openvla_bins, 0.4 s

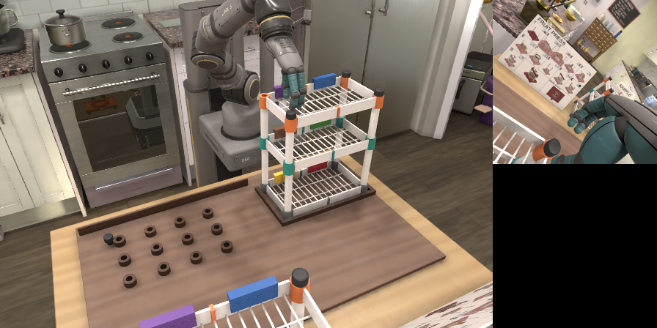R 85 -126 767, 4 83 55, 23 53 -82, 40, tips 13 13 104, 20 65 105, 6 66 105. Base. Camera 663, -3 -82 -57

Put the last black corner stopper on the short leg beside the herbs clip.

72 140 125 129 137 134 132 128 128 128 128 128 128 128 128 128 128 128 128
